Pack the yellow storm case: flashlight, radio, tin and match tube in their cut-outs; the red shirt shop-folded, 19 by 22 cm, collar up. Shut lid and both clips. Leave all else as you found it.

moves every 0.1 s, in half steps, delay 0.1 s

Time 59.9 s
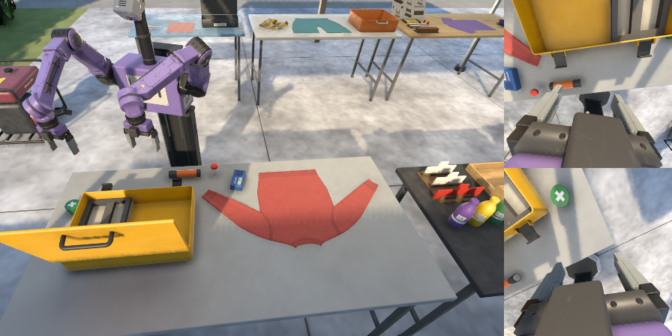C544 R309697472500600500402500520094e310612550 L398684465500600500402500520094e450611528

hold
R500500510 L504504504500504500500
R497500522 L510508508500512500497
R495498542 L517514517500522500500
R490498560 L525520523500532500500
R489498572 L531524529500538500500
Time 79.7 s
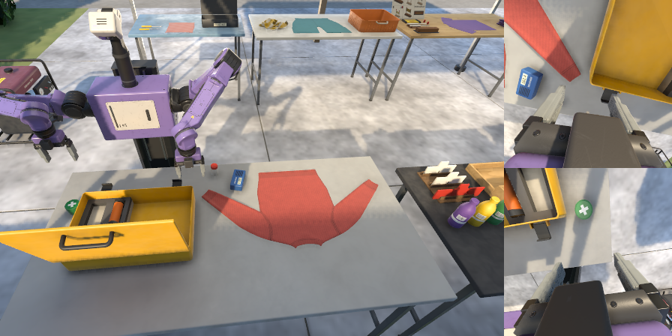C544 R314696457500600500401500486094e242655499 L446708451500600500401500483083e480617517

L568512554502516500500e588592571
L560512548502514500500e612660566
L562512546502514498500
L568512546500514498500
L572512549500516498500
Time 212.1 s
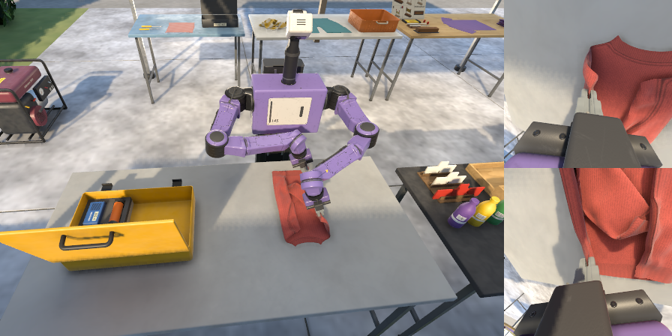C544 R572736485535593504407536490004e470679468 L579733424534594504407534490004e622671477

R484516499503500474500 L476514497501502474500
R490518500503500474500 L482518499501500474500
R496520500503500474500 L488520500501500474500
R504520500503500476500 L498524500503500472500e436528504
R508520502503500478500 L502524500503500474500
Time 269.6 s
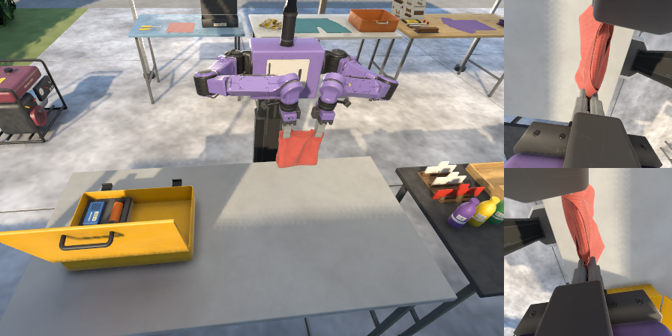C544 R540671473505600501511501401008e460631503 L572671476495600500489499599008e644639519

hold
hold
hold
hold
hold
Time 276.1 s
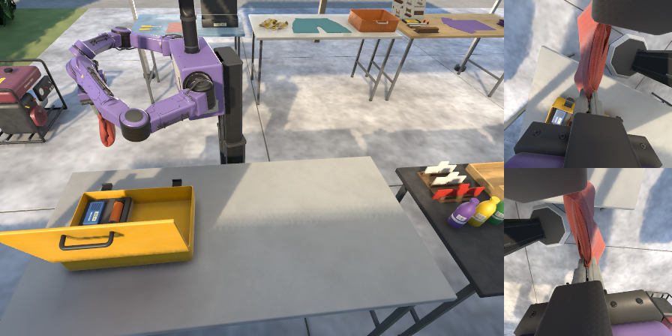C544 R330671528503600495407501463008e337631613 L342671498499600505593499537008e403639441

B562500500
B557500500
B551500500
B545500500
B539500500
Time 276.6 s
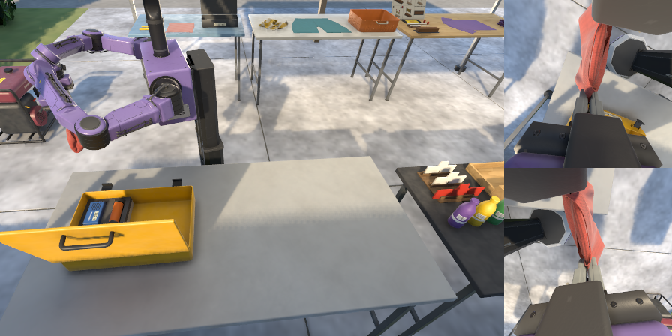C544 R303671518503600495407501463008e308631602 L315672487499600505593499537008e374639430

B532500500
B525500501
B517500500
B509500500
B503500502
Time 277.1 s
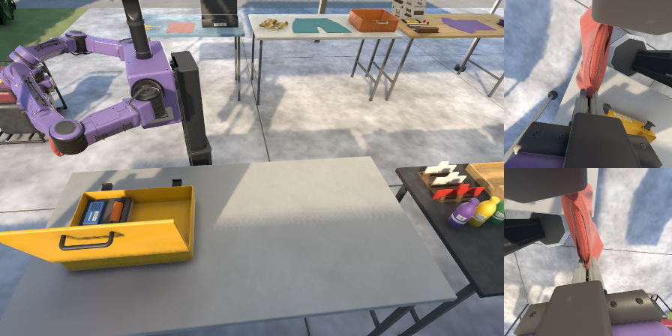C544 R286672511503600495407501463008e293631596 L298672481499600505593499537008e360639424

L506498502 B500500507
B499500515
B499500524
R500500496 L500500496500498500500 B500500532
R500500496500498500500 B501500540
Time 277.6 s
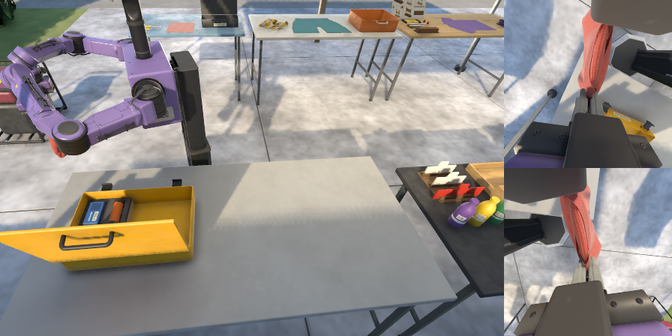C544 R288671507503600495409501459008e291631592 L301671477499600505592499540008e364639422

B500500547
L502500498 B500500554
B500500560
B500500566
R502500498 B500500571
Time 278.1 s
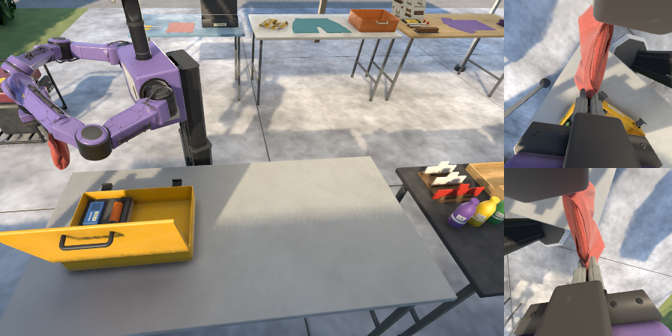C544 R295671487504600496418501443008e284631571 L313672460498600505583499556008e385639417

L502498498 B500500576
B500500580
B500500583
R502498500 B500500585
B500500587
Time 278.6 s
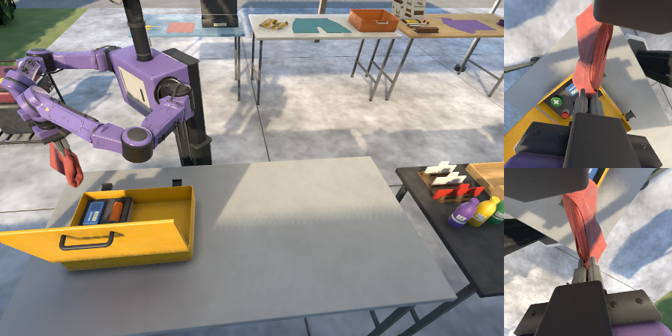C544 R314671460505600497436501423008e280631538 L339671438496600504564499577008e420639417

B500500588
B500500588
L502500500 B500500588
B500500586
B500500584
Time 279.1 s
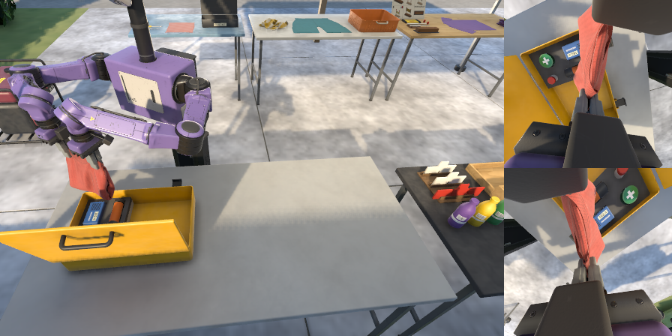C544 R341671438505600499460501408007e287631500 L370671425495600503540499591008e457639428

B500500580
B500500576
B500500572
L498498502 B500500567
B500500561
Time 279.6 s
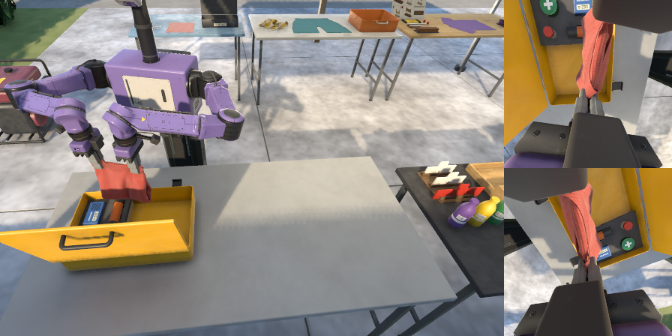C544 R376671424505600500490501400007e304631469 L408672420495600501510499600008e487639448

B500500554
L498500500 B500500547
R496500502 B500500540
B500500533
B500500525
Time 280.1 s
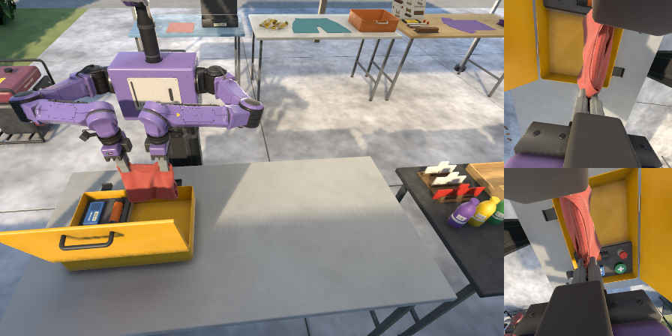C544 R398671421505600501509501400007e319631451 L431672423494600500491499600008e503639465

B500500516
R496498500 L496498500 B500500508
hold
hold
hold
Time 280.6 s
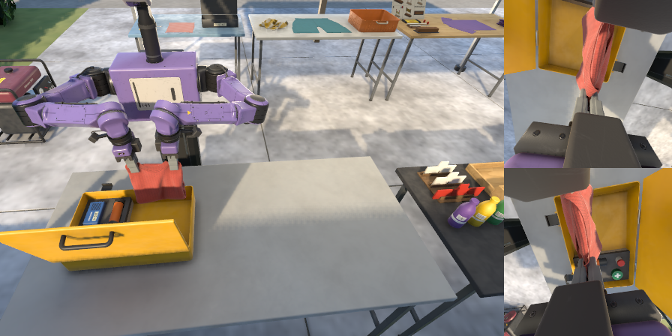C544 R405671421505600502515501401007e323631447 L437671425494600500486499599008e507639471

hold
hold
hold
hold
hold
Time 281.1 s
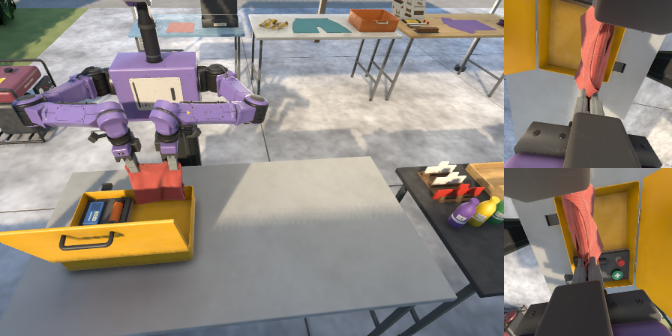C544 R404671421505600501515501401007e323631447 L437671425495600500486499599008e506639470

hold
hold
hold
hold
hold
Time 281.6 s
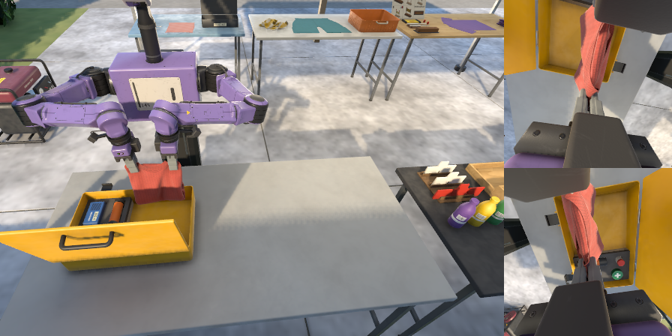C544 R404671421505600502515501401007e323631447 L437671425495600500486499599008e506639470

hold
hold
hold
hold
hold
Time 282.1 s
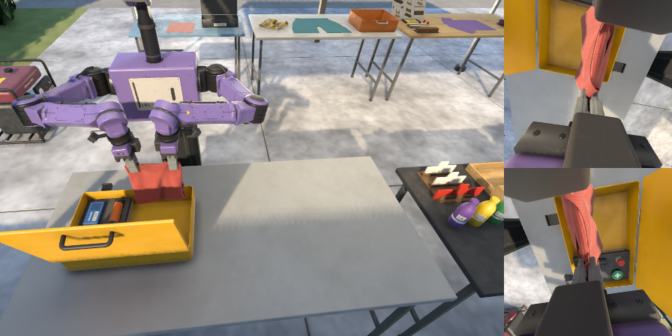C544 R404671421505600502515501401007e323631447 L437671425495600500486499599008e506639470

hold
hold
hold
hold
hold
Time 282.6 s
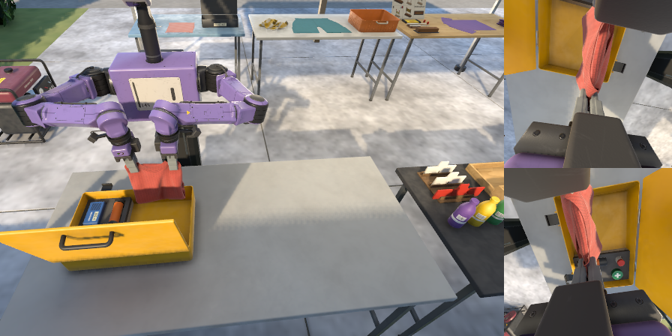C544 R404671421505600502515501401007e323631447 L437671425495600500486499599008e506639470

hold
hold
hold
hold
hold
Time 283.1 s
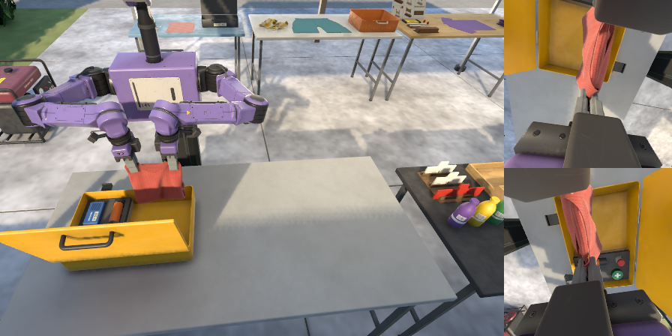C544 R404671421505600502515501401007e323631447 L437671425495600500486499599008e506639470

hold
hold
hold
hold
hold
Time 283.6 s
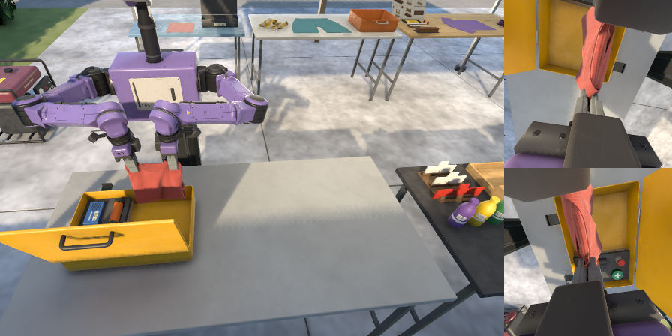C544 R404671421505600502515501401007e323631447 L437671425495600500486499599008e506639470

hold
hold
hold
hold
hold
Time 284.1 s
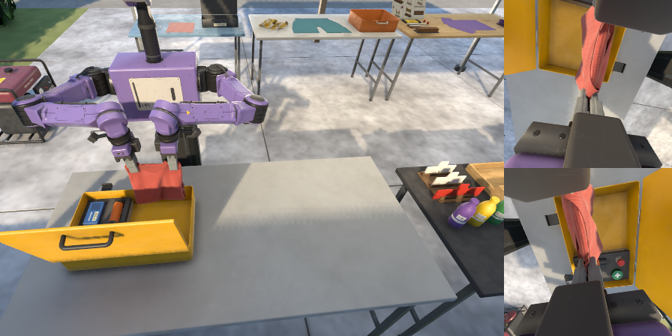C544 R404671421505600502515501401007e323631447 L437671425495600500486499599008e506639470

hold
hold
hold
hold
hold
hold
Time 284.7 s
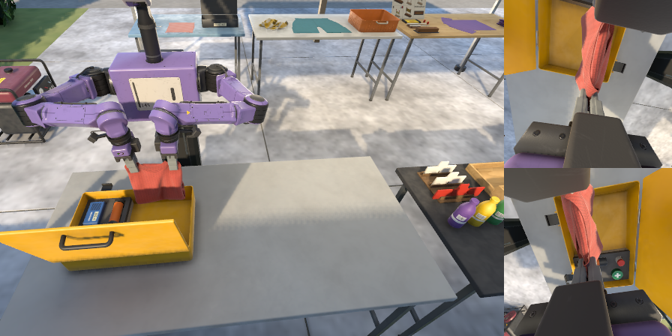C544 R404671421505600502515501401007e323631447 L437671425495600500486499599008e506639470

hold
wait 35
R496502488 L496502488
R493504474 L493504474
R490508456500502500500 L490506456500502500500
R488510446 L488508444
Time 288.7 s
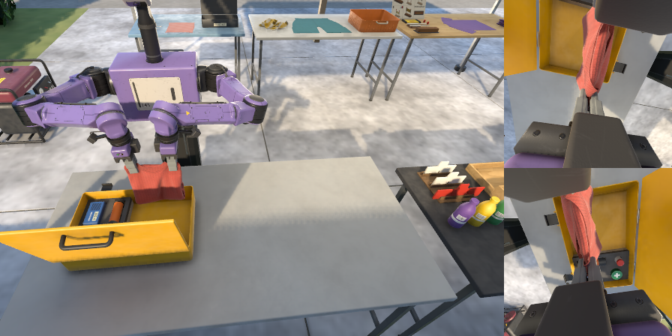C544 R404671419505600501515501401007e323631447 L436672423495600500486499599008e505639470

R486514439e512516494 L486512437e461514475
R486516439498502500500e510520494 L486514435498502500500e457518474
R484520439e510524494 L486520437e455522476
R484526441498504500500 L486524439498502500500
R484532445 L484530443498502502500
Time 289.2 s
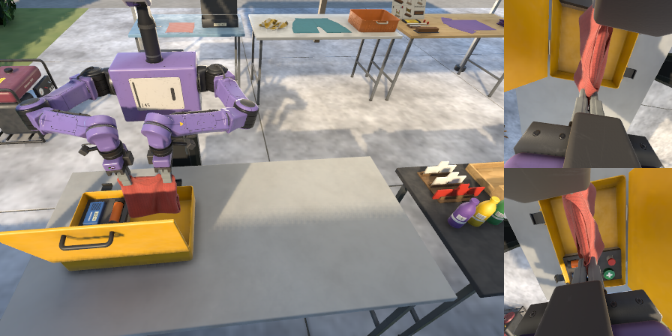C544 R402674408505600501513501401007e326634446 L434674412495600500487499599008e497641465

R486536447 L484534445498502502500
R488540450498502498500 L488540448
R492542454 L492544452498502500500
R495546460 L496548456e462530493
R501548464e524530495 L499550460
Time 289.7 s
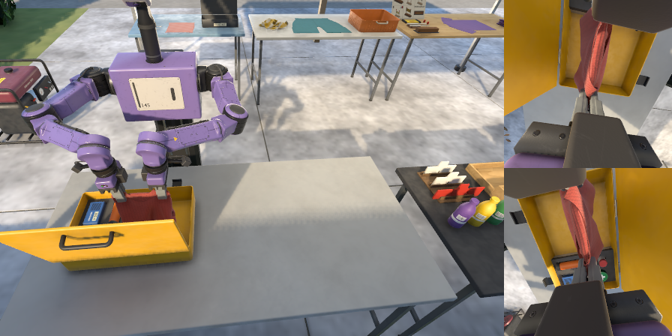C544 R398682396506600501511500401007e329638445 L431682399494600500489499599008e487645462

R503552468e522532497 L503554464
R503554470e522530497 L505556468
R503556474e522530497 L503558472
R501558476e520530499 L501558476
R503558478498500500500e518528501 L501558478
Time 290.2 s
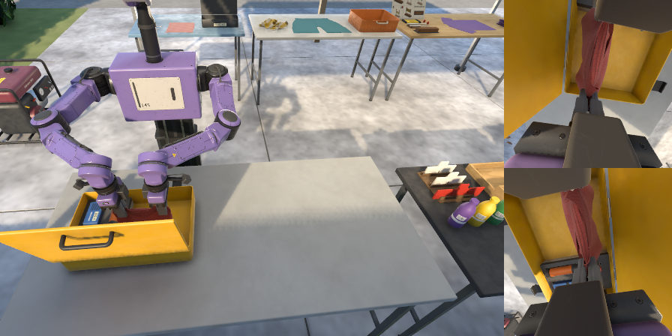C544 R399693388506600501511500401007e333645444 L431693391494600500489500599008e480651461

R501556480e518530501 L503556480496500500500
R503550484496500500500e514526501 L503552484
R502540488 L502542486
R500526492 L500526492
hold
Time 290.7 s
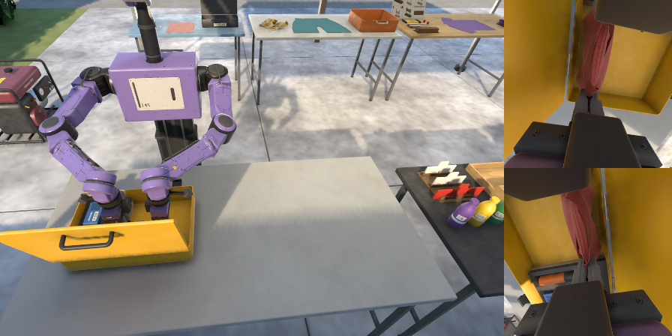C544 R399705384506600500511499401007e337650445 L431705387494600499490501599008e476655461

R500502500
hold
hold
hold
hold
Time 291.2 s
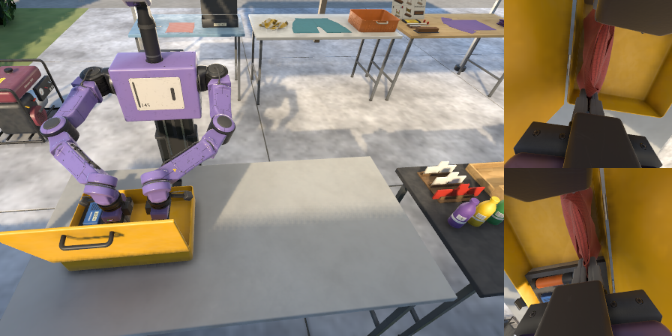C544 R399706384506600499511498401007e337651445 L431706387494600498490501599008e476656461

hold
hold
hold
hold
hold
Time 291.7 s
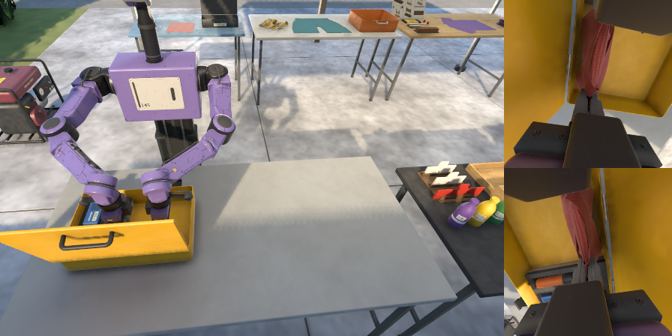C544 R399706384506600499511498401007e337651445 L431706387494600498490501599008e476656461

hold
hold
hold
hold
R500508502498500500500 L500508502498500500500
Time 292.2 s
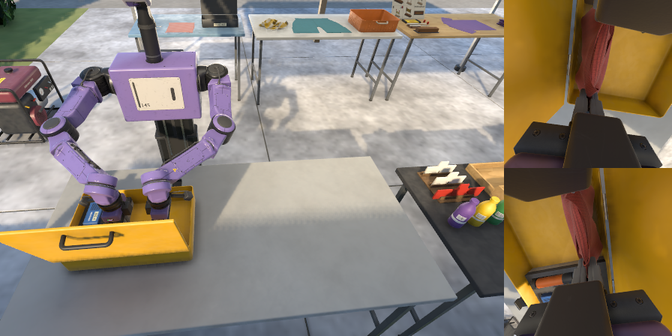C544 R399706384506600499511498401007e337651445 L431706387494600498490501599008e476656461

R500518506496500500500 L500518504496500500500
R500530510 L500530508494500500500
R500536512494500500500 L500536512494498500500
R497538516494500500500 L497538518494500500500
R497536520492500500500 L497538520494500500500
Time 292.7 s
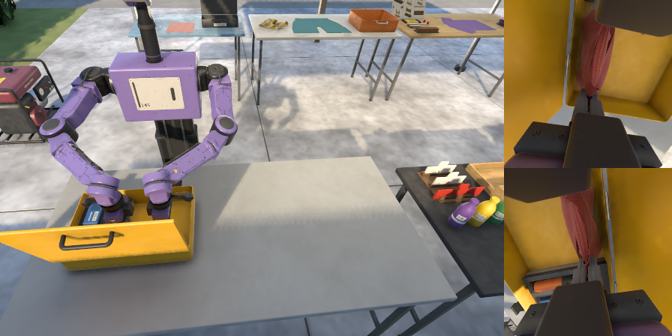C544 R399710385506600497511496401007e335653445 L431710388494600495489504599008e478658462

R497534524492500498500 L497534526492500500500e529530515
R497534530492498498500e468522511 L497534528492500500500e531532517
R497532532492498498500e468522511 L497530532492500500500
R499530534492500500500e472522511 L497530534492500500500
R497528534492500500500 L497528534492500500500
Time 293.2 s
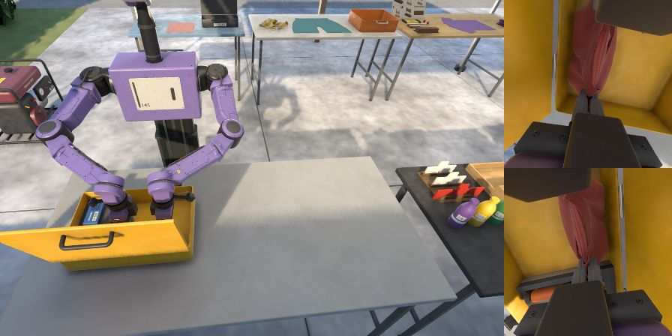C544 R399718390507599491511490401007e329657447 L431718393495599490490509599008e485664465

R499528536492500500500 L497528536492500500500
R495528536492500500500 L497528536492500500500
R497526536492500500500 L495528536492500500500
R497526534494500500500 L495526534
R497526534494500498500 L497528534494500500500e519522519
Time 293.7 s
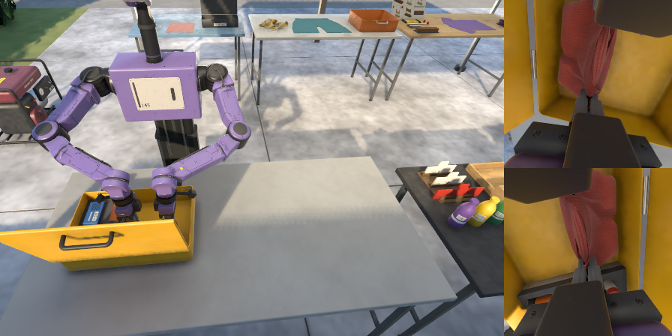C544 R398724397507599485510484402007e323659449 L430724400495599484490516598008e491668469

R497528534494500498500 L497528534494500500500
R497528534 L497528534494500498500
R497528534494500500500e482518513 L497528534
R497528534 L497528534496500500500
R495530534496500500500 L497530534496500500500
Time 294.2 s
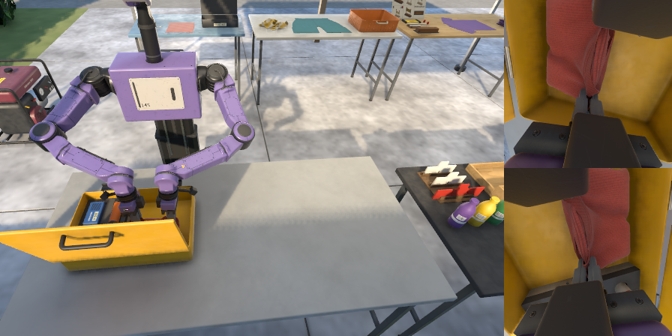C544 R397730404508598481510480403007e319662452 L429730407496598480490520598008e495671472

R495530532496500500500 L497530532496500500500
R497532532 L497532530496498500500
R497532528496500500500 L497534530e507520516
R497534526 L497534528496500500500e505522518
R497536526 L497532526
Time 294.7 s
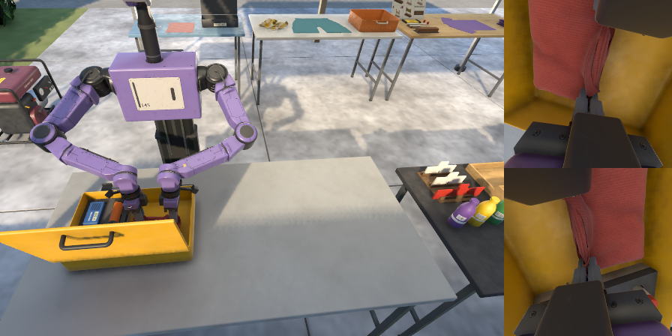C544 R397736411508597478510478403007e316665454 L428737414496597477489522597008e498675475

R497532524498498500500 L499530522
R499524518e496518510 L497526518498500500500
R500516512498500500500e496514508 L500518512
L500508506
hold
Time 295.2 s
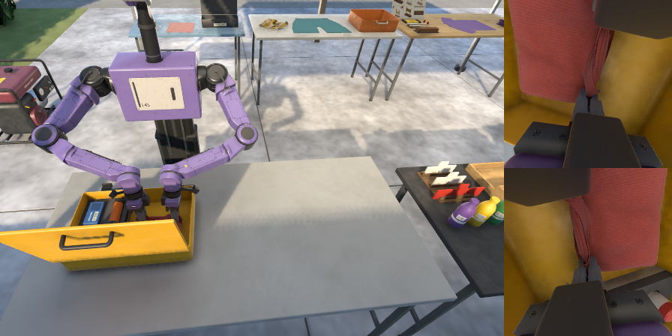C544 R396742415509597477511476403007e315668456 L428742418496597476490524597008e499678478

hold
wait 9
R498502504502500500508 L500502504502500500508
R498502508506500500516 L500502508506500500515
R498504510508500500500 L500502510508500500500
R500502510510500502508 L500502510510500500508
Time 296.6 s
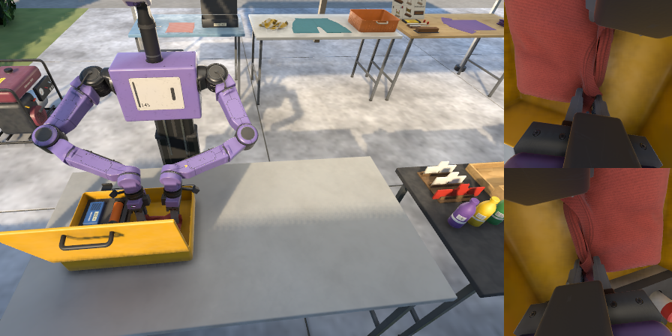C544 R396743416509597478510477403023e315668456 L428743419496597476490523597023e499678478

R500502512510500502500 L498502510510500500500
R500500512510500502507 L498502512510500500508
R498500512510500500500 L498500512510500500500
R498500510510500500508 L500500512510500500508
R498500510508500500500 L500500512510500502500
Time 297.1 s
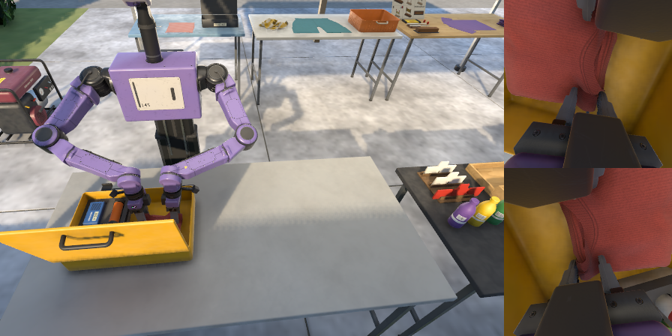C544 R396743419508598484510483402038e316668455 L428743421496598483490517598039e498677478

R500500510508500500508 L500500512508500502507
R500500512508500500500 L500500512508500502500
R500500512508500500508 L500500512508500500508e498506502
R500500512 L500500512
R498500512502500500507 L498500512502500500508
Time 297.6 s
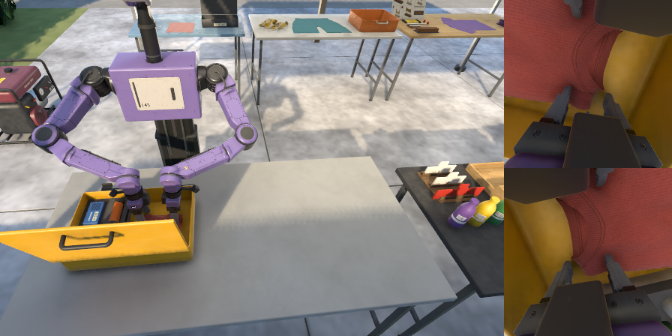C544 R396743421507599490510489401062e316667455 L427743424495599489489510599062e498677477

R498500512 L498500512
R498498512 L498500512500500500500
R500490510 L500492510
R500480506 L500480506
R500466504e496490498 L500466504
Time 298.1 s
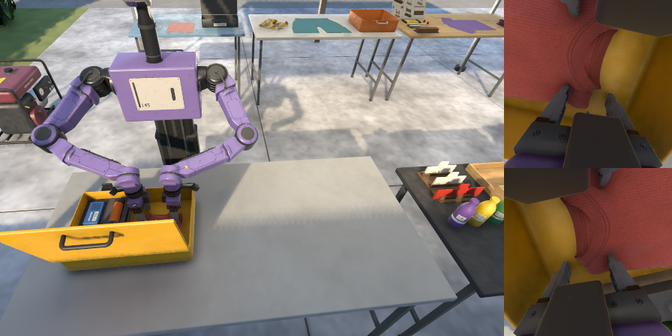C544 R395743423507599491510491401069e315667455 L427743426495599491489509599070e499678478

R500456504e492486498 L500454504
R500448502e492484498 L500448502
R500446500 L500446500
R500446498 L500446498e504480492
R500446498 L502446496e504480492
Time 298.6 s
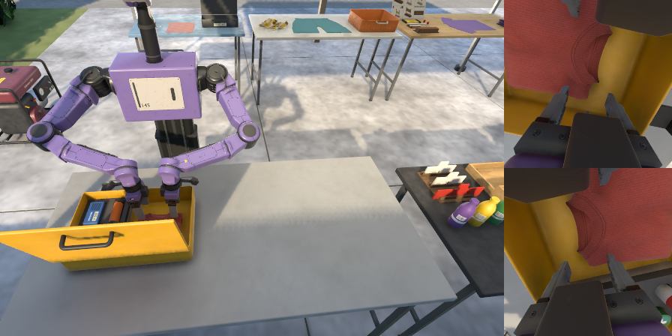C544 R395734424507599491510491401069e313664455 L427734427495599491489509599070e501674477

R496448494502500500500 L506448496502500500500e506480492
R490448494504500500500 L510450494504500502500e512476494
R484450491506500498500 L516450495506500502500e514476497
R480450491508500498500 L518450495506500504500
R480452491508498498500 L520450495506500504500
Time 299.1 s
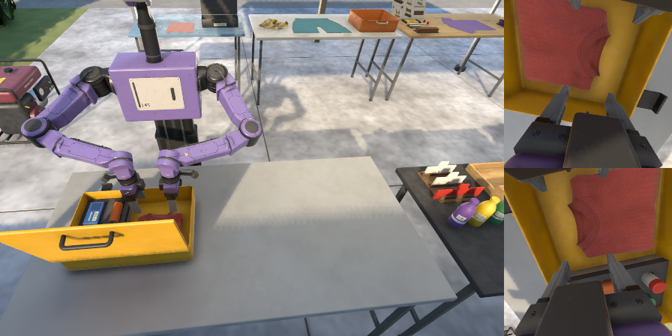C544 R394723423508599493510492401069e311658454 L429723426494600492489507599070e503669475

R480452489508500498500 L522452495506500504500
R480452489508500498500 L522452495508500504500
R480452489508500496500e484482505 L522454495508500504500e514478501
R480460491 L518458495e512482500
R484468493504500498500 L514468497504500502500e508488500
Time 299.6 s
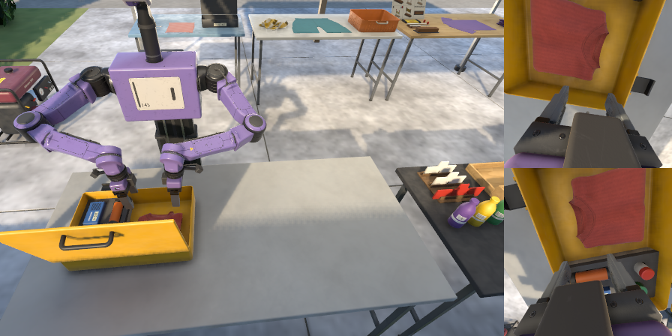C544 R390713421509600499510498401069e308653455 L433713425491600497489502599070e506663475

R490480498 L508480498
R496490500502500500500
hold
R500500500
hold
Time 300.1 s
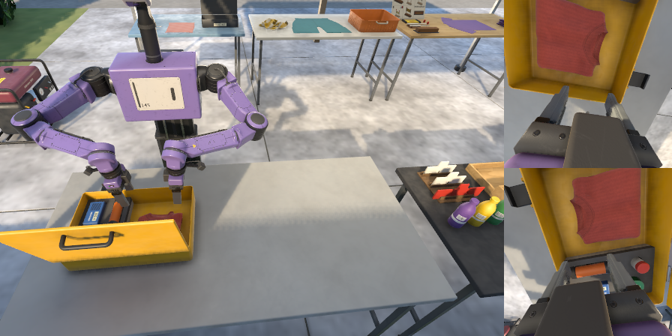C544 R388708420510599501511500401069e306651455 L435708424490599498489501599070e508662475

hold
R504510502498500500496 L496510502500500500496
R510522506496500500488 L490522506498500500488
R518538511 L482538507496500498500
R522548513494500502493 L478546509494500498492
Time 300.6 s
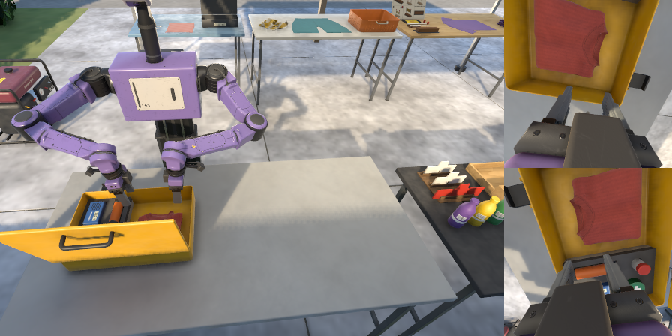C544 R388710421510599500511499401057e306652455 L434711425490599498489501599058e507662475

R525554515492500502500 L474552509492500498500e484532503
R525556515492500502492e518532499 L472556511492500498493e482536503
R525556517492500500500 L472556511492500498500e480536503
R525556515492500500492 L472556511492500498492e480532503
R525556515492500500500 L472556509492500498500e480530503
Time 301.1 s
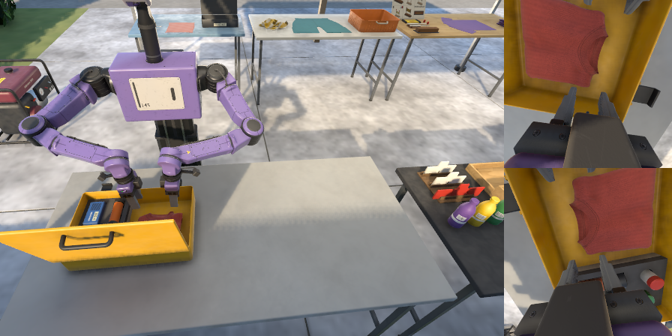C544 R393721423509599496511495401042e310657455 L429721426492599494489506599043e504668476

R523558515492500502500 L474556509492500498500e480528503
R517560515492500502500 L480560509494500498500e484530507
R512560510 L488560508494500498500e488530512
R504562508494500500500 L496564506e492530514
R502560504494500498500 L498560504494500500500e495526516
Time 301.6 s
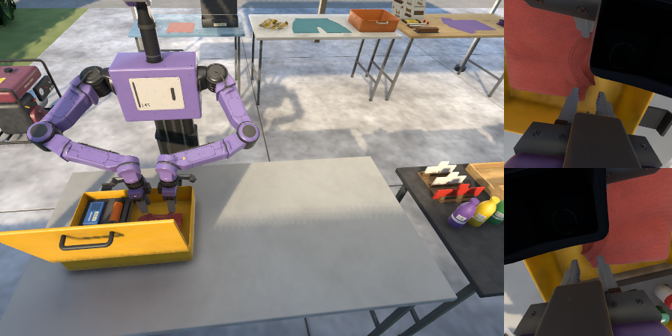C544 R398734426508599490511489401034e313664455 L424734428494599488489511599035e500675477

R500554504 L500554504e498522514
R500542504 L500542504e498518512
R498528504498500500500 L500526502
L500512500498500500500
R500504500 L500504500
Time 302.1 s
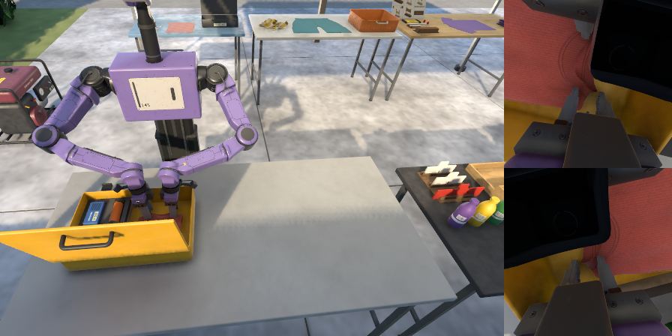C544 R397744427509599487511486402035e314669456 L424744429494599486489513599035e499679479

hold
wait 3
R500502500 L500502500
hold
R500504500
R500506500 L500502500
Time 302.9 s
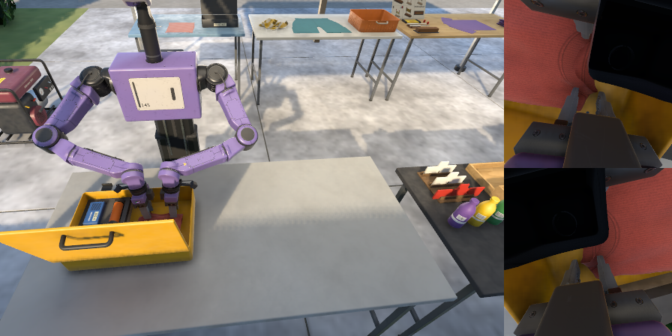C544 R398744427509599487511486402034e314669457 L424744429494599485489514598035e499679479

hold
R500506500 L500504500
hold
R500504498500500500494 L500502498500500500494
R500502496 L500502496
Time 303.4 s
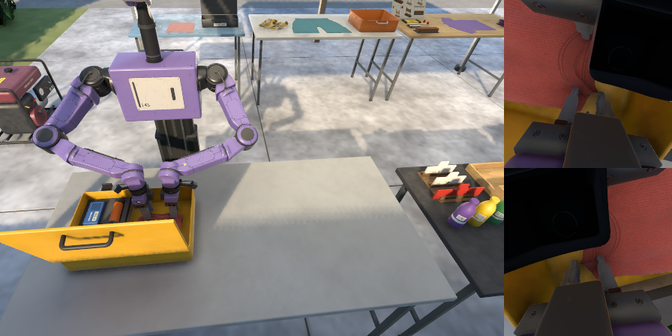C544 R398745427509599487511486402035e315669457 L424745429494599485489514598035e499679479

R500504496500500500494 L500502494500500500493
R500504494 L500502494
R500504494502500500495 L500502494502500500496
R500504492 L500504492
R500504492502500500495 L500504492502500500495
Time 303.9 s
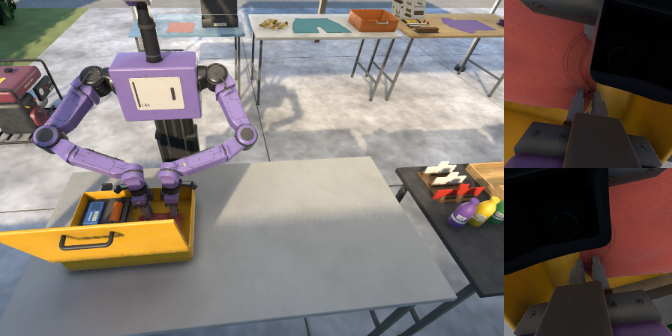C544 R398745426509599486511485402018e315669456 L424745428494599485489514598019e499679479

R500504492 L502502492
R500504494500500500496 L502504492500500500496
R500504492 L502504492
R500504494500500500497 L500504492500500500497
R500504492
